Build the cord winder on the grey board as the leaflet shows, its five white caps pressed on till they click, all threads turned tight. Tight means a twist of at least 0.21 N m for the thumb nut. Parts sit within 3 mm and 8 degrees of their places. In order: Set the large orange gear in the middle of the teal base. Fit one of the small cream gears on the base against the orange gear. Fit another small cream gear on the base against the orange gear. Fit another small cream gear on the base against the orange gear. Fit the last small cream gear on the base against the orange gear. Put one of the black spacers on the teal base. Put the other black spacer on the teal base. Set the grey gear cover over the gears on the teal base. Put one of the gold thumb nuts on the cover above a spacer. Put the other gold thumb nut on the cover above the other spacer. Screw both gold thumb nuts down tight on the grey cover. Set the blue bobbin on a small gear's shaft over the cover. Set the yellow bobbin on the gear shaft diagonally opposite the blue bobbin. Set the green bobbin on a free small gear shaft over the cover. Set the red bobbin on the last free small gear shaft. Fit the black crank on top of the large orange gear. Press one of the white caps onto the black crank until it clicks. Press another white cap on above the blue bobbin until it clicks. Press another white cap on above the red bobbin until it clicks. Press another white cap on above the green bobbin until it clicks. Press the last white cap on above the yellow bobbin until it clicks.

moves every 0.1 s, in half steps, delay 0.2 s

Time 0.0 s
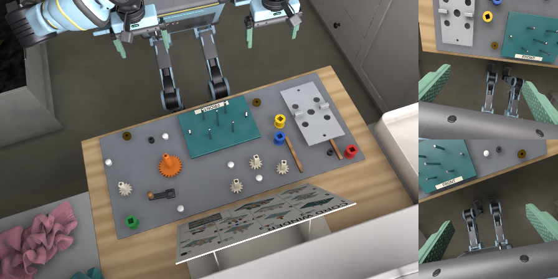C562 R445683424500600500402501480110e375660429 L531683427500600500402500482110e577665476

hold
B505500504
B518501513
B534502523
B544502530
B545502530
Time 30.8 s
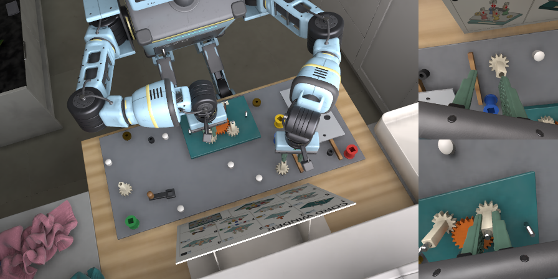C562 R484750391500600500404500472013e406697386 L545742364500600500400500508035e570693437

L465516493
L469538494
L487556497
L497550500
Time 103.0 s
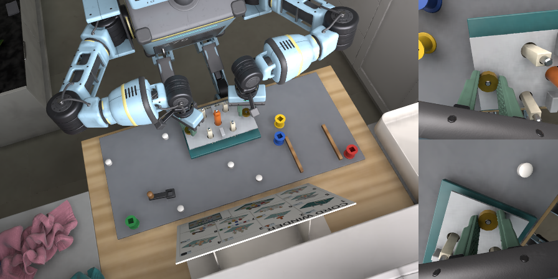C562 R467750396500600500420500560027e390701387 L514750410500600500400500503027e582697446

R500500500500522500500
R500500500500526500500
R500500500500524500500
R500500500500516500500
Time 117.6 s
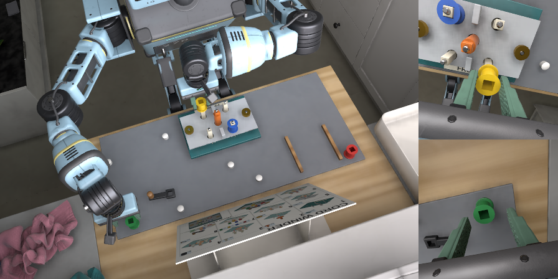C562 R424747324500600500405500470056e383701389 L479733410500600500404500472033e553683431

L500512500
L500512500
L500510500
L500510500
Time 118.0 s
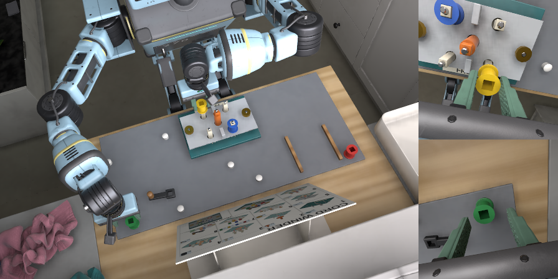C562 R424747324500600500405500470056e383701389 L479735409500600500404500472033e553685430

L500512500
L500508500
hold
L500500500
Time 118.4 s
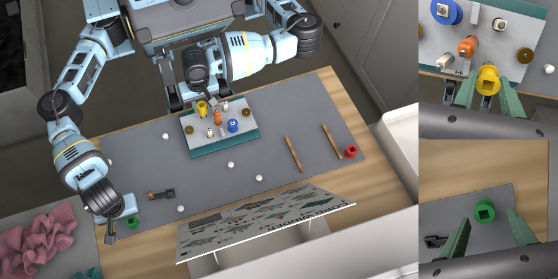C562 R424747324500600500405500470056e383701389 L479738409500600500404500472033e553686430

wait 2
L500514500
L500534500
L500542500
L500538500
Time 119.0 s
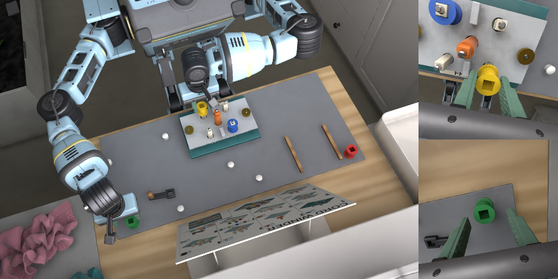C562 R424747324500600500405500470056e383701389 L479740409500600500404500472033e554688430

L500522500
hold
hold
R507520498500502500500
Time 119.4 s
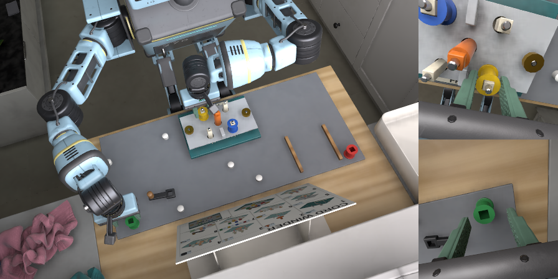C562 R424747324500600500405500470056e383701389 L479746409500600500404500472033e554690429

R511536499
R508536499500502500500
R504522498
R500510500
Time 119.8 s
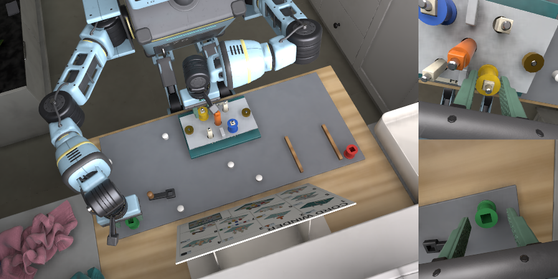C562 R426752324500600500404500471056e384704388 L479746409500600500404500472033e554690429

R500502500
hold
R500500500500500500460 L500504500500500500511
R500500500500500500460
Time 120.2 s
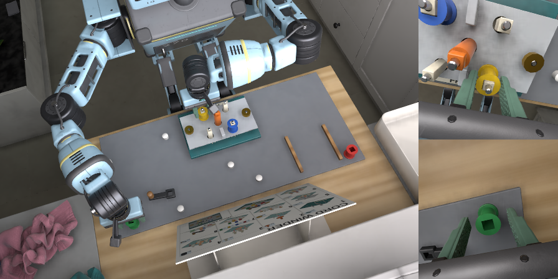C562 R426754323500600500404500471056e384705388 L479746409500600500404500472033e554690429

R500500500500500500460
R500500500500500500462
hold
hold
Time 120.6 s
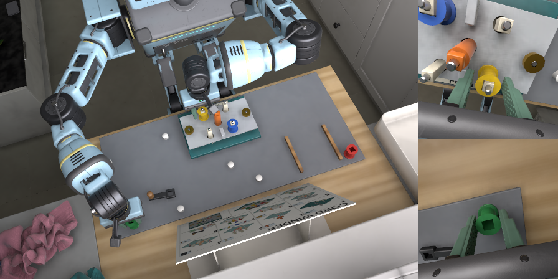C562 R426754323500600500404500471033e384705388 L479746409500600500404500472044e554691429

R500494500 L500494500
R503466505e499498502 L500466500e496474505
R513436516e500472500 L503434500
R533430539 L515414497
R554438561 L533412490500498500512
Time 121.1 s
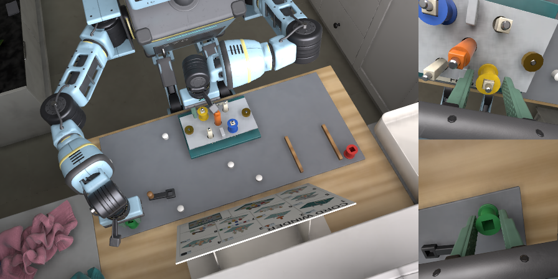C562 R427749324501600500404501471033e384702388 L479741409500600499404500472044e554686430

R566456575 L565444480
R570468579 L588482473501498498500
R572474580e504488501 L602502468
R572476583501500498500e511484499 L604506468500498500500
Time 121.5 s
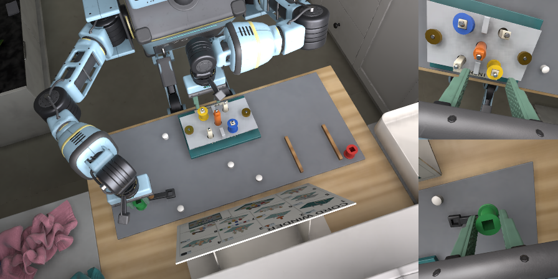C562 R438737338500600499404500471033e382698389 L489727406500600499404500471056e562682435

R571476584e521484496 L602508471500496500500
R574476584e527486495 L600508470
R572476583e532486495 L602510468
R572478583e543486493 L604510468501498498500
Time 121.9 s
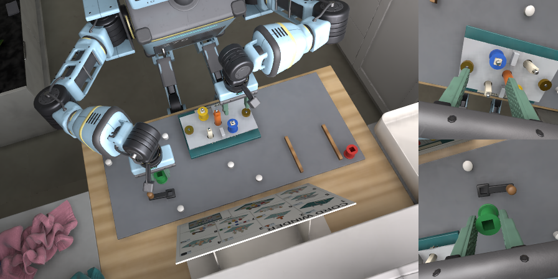C562 R455731358500600499404500471033e386694388 L514728399500600500405500469056e576686443

R571474581e548486494 L603506469
R571478584501500498500e552484495 L603508469498496499500
R573486585e555482498 L602508468
R571494581501498498500e560488499 L602508468
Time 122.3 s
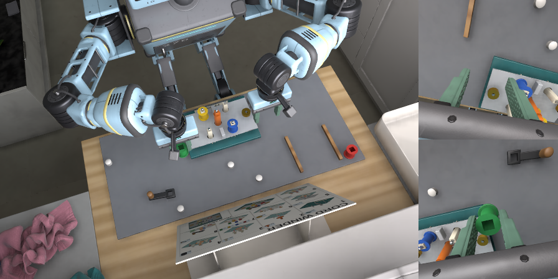C562 R469727374500600499404499471033e396691387 L534730393500600500405500468056e585689450

R556516565e547500499 L600508470501498498500
R540538547503500500500 L603510469
R521534525 L602508468498498499500
R507518508 L602508468498496499500
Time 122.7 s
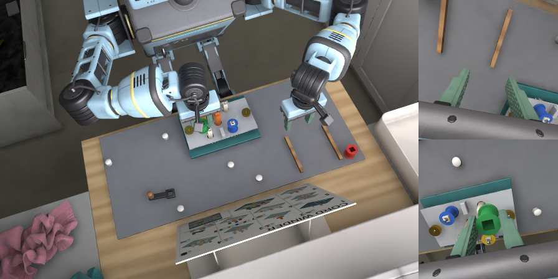C562 R482728389500600500404500471033e407691387 L556732386500600501406500466056e589691454

R500506500 L600510470
L598518470
L592534471498498499500
L584548475
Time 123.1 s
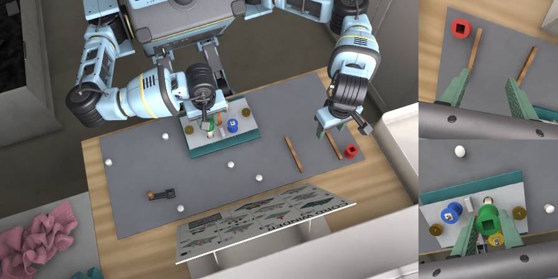C562 R484732391500600500404500471033e408692387 L581734378499600500407500464056e589693453

L555556482
L526552490
L508534496
hold
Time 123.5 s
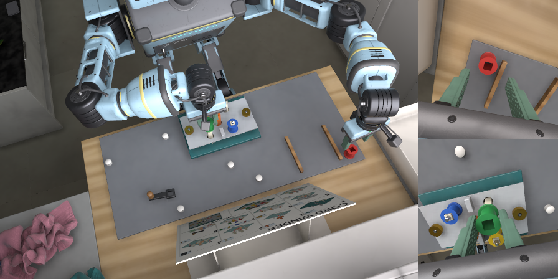C562 R484732391500600500404500471033e408692387 L593744375499600500407499463056e587698451

hold
L498500499
hold
hold
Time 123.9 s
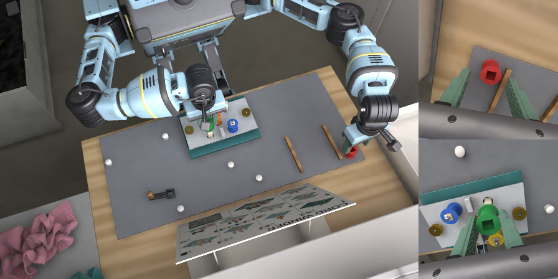C562 R484732391500600500404500471033e408692387 L594747374500600500407500463056e588699451

R499502502
R500504503
R500506503
R500510503
R499512502
R500512500
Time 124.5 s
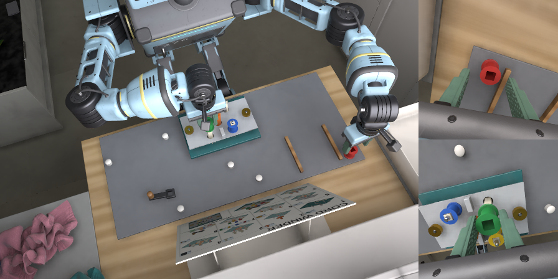C562 R484733392500600500404500471033e408693386 L594747374500600500407500463056e588699451

R500510500
R500510500
R500512500
R500512500
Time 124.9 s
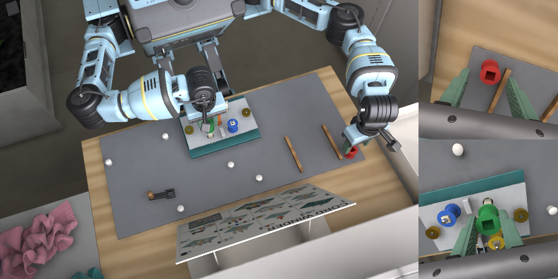C562 R484736392500600500404500471033e407694386 L594747374500600500407500463056e588699451

R500508500
hold
hold
hold
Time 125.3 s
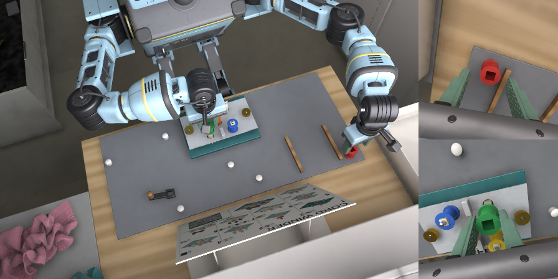C562 R484738392500600500404500471033e407695386 L594747374500600500407500463056e588699451

R502520501
R502538501
R499542502
R499534502
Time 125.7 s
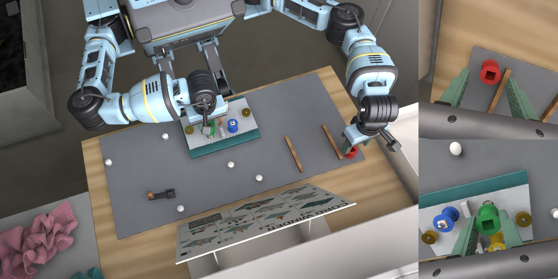C562 R484742392500600500404500471033e407697386 L594747374500600500407500463056e588699451

R499520502
hold
hold
L496520499
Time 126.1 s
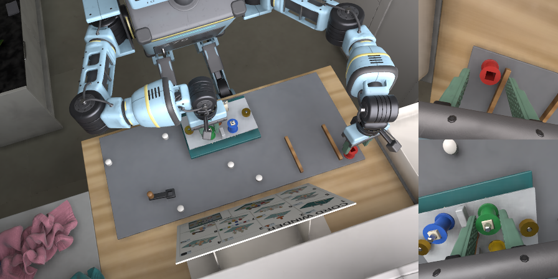C562 R484746392500600500404500471033e407700386 L594747374500600500407500463056e588699451

L494538498501502498500
L497536500
L497522500
L500510500
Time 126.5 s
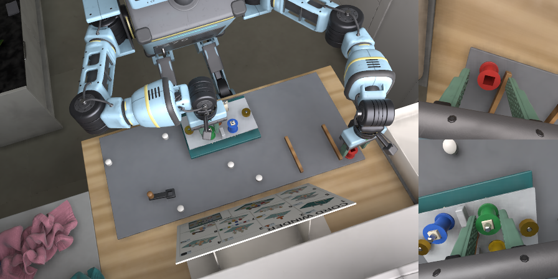C562 R484746392500600500404500471033e407700386 L593753374500600500407501464056e588702450

hold
L500500500
R499502502500498500511 L500500500499500502460
L500500500500500500460
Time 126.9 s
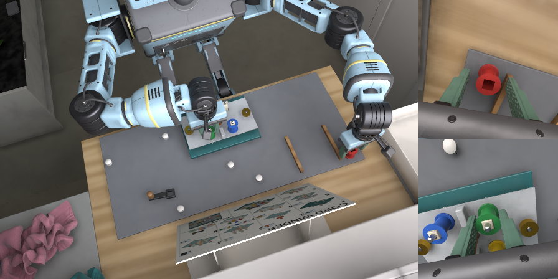C562 R484746392500600500404500471033e407700386 L593754374501600500407501464056e588702451

L500500500500500500460
L500500500500500500465
R501494498 L499496502
R501466498 L488470506
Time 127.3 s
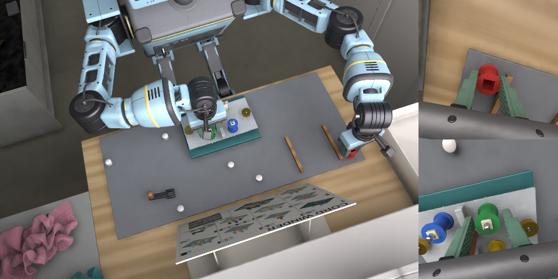C562 R484747392500600500405500470044e407700386 L593754374500600500407500464031e588703451

R497438498500502500496e499462504 L473446512e509468512
R479430481e483456505 L443450524500502500500
R458440457500504500500 L416468535
R442468439500506500500 L403478538502502501500
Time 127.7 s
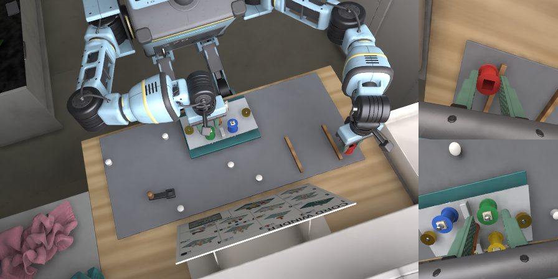C562 R481734389500600500404500471040e405694386 L584745378501600500406501465031e590698454

R429492429500506500500 L401480542500502503500
R426510426500504500500 L400480543500504503500
R426516426499504502500 L400480543
R429518426499506502500 L398480542502502501500e494484495
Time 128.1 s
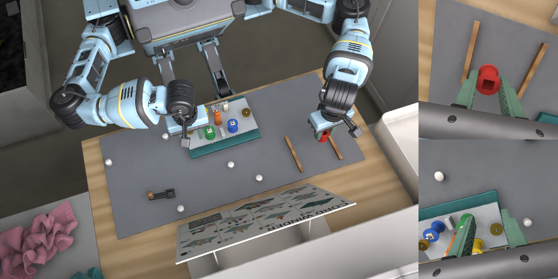C562 R468732376501600501403501475040e393694387 L566741386501600499406500466031e593696457

R429520426499506502500 L398480542502502501500e487480487
R427520427499506502500 L398480542502502501500
R427520427 L400480543500502503500
R429526429500504500500e467506510 L398480542500504503500
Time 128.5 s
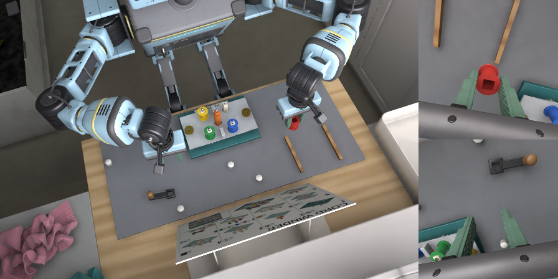C562 R452736360500600500402500479040e383697389 L544737395501600500405501468031e591692455

R432530431500506500500e473506509 L398480542
R447532448e485514503 L401480542502502501500
R466536466499504502500 L401480542
R484524482 L400482543502502501500e450470463
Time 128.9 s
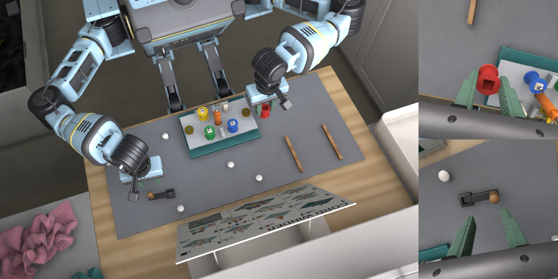C562 R439742346501600501402501482040e377700391 L523733404500600500405500470031e584689449

L404482541500504500500e447472463
L417496537e452484467
L436510529
R500500500 L463514514
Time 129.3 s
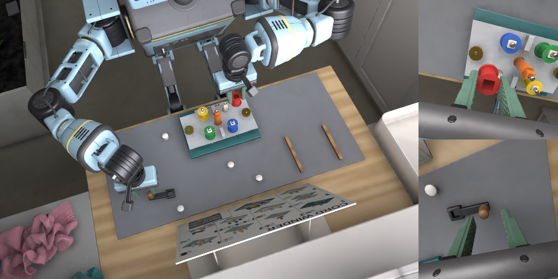C562 R436745344500600500401500483040e376701391 L502730413501600500404501471031e573683441

L489510504
hold
hold
hold
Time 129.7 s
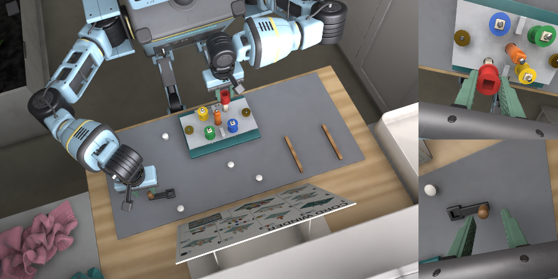C562 R436745344500600500401500483040e376702391 L498732415500600500404500471031e570684439

hold
L500504500
L498508499
L497510500
L499510502
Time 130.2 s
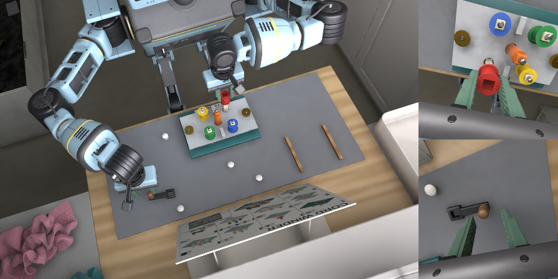C562 R436745344500600500401500483040e376702391 L498733415500600500404500471031e570684439

L502512501
L500512500
L500512500
L500512500
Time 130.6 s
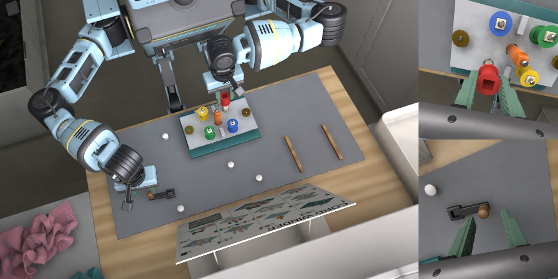C562 R437745344500600500401500483040e376702391 L498735415500600500404500471031e570686439

L500512500
L500510500
hold
hold
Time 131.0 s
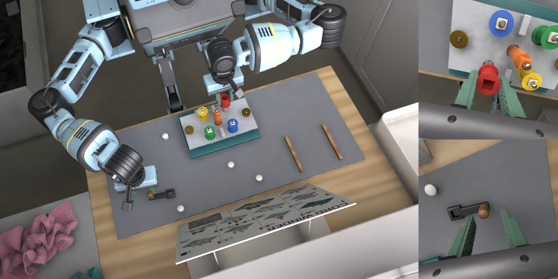C562 R437745344500600500401500483040e376702391 L498738415500600500404500471031e571687438

L500520500
L500538500
L500542500
L500534500
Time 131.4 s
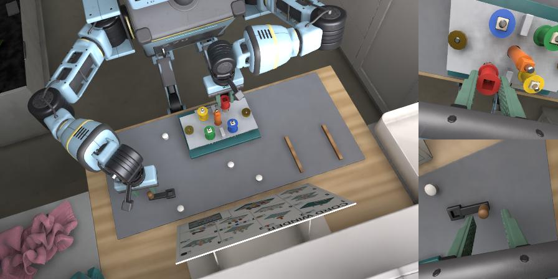C562 R436745344500600500401500483040e376702391 L497742415500600500404500471031e571690438

L500520500
hold
hold
R507526501
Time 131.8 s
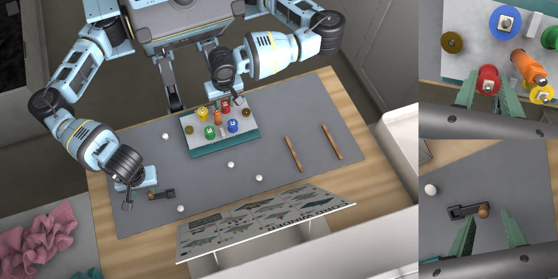C562 R436745344500600500401500483040e376701391 L497746415500600500404500471031e571692438

R514548501
R512544501500498500500
R504526501
hold
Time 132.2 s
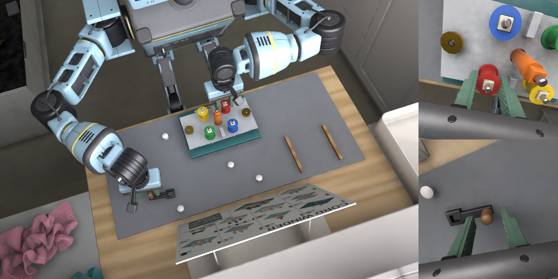C562 R439753344500600500402500482040e377705390 L497746415500600500404500471031e571692438

hold
hold
R500500500500500500460 L500504500500500500513
hold
hold
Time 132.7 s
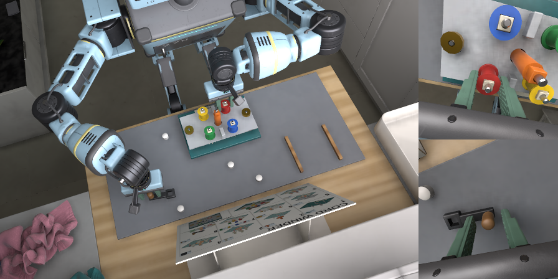C562 R439754344500600500402500482040e377706390 L497746415500600500404500471031e571692438

hold
hold
hold
R503482502 L501482498e502484504
